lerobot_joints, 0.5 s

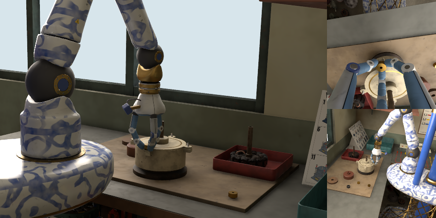R joints -7 15 1 136 0 29 -66, 372 42 116, 1 0 -100, 28 96 0, 18, tips 0 -18 147, 14 8 147, -14 10 146. Torso joints 557. Base. Camera -406 -1039 473, 60 78 -19, 80 -60 3
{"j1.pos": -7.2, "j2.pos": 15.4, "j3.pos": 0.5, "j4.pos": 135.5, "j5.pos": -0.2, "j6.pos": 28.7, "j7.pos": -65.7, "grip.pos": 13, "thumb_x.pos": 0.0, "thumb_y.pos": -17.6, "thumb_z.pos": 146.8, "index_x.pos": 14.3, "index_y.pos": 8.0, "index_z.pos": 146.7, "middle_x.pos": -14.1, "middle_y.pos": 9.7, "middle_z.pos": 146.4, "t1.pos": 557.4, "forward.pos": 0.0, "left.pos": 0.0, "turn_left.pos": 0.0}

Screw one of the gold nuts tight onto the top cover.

{"j1.pos": -18.8, "j2.pos": 16.0, "j3.pos": -12.4, "j4.pos": 135.3, "j5.pos": 7.3, "j6.pos": 29.4, "j7.pos": -10.6, "grip.pos": 2, "thumb_x.pos": 0.0, "thumb_y.pos": -2.7, "thumb_z.pos": 140.0, "index_x.pos": -2.5, "index_y.pos": -1.0, "index_z.pos": 137.1, "middle_x.pos": 0.0, "middle_y.pos": -2.2, "middle_z.pos": 136.5, "t1.pos": 557.4, "forward.pos": 0.1, "left.pos": 0.1, "turn_left.pos": 0.0}
